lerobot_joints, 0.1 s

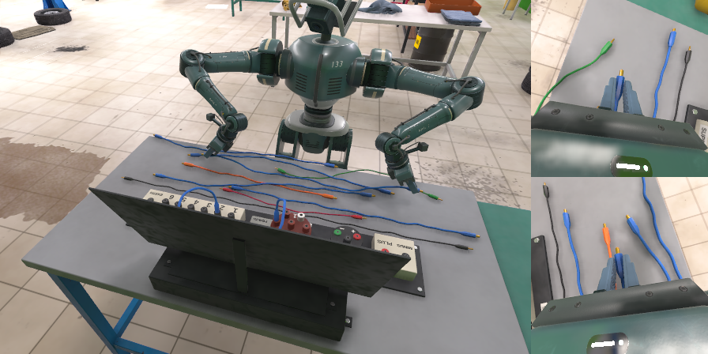R joints 104 51 -124 113 73 -101 -25, 399 -364 69, -5 -62 -78, -100 6 1, 14. L joints 105 57 -124 114 71 -100 -27, 393 392 71, -5 61 -79, 100 10 1, 14. Torso joints 435. Base. Camera 1279 110 779, -73 -20 -65, -27 96 1
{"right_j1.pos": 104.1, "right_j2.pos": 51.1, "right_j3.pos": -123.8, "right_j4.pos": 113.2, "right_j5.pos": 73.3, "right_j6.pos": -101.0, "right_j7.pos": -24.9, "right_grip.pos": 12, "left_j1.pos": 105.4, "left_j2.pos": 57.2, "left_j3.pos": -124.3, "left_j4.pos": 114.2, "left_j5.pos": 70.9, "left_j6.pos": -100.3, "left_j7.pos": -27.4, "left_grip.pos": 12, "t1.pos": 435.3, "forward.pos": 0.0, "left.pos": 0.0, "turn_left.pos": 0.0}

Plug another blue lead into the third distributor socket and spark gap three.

{"right_j1.pos": 107.7, "right_j2.pos": 54.7, "right_j3.pos": -118.6, "right_j4.pos": 110.9, "right_j5.pos": 81.1, "right_j6.pos": -101.7, "right_j7.pos": -27.6, "right_grip.pos": 0, "left_j1.pos": 108.7, "left_j2.pos": 58.8, "left_j3.pos": -118.8, "left_j4.pos": 111.7, "left_j5.pos": 79.4, "left_j6.pos": -101.5, "left_j7.pos": -28.2, "left_grip.pos": 0, "t1.pos": 435.4, "forward.pos": 0.1, "left.pos": 0.0, "turn_left.pos": 0.0}
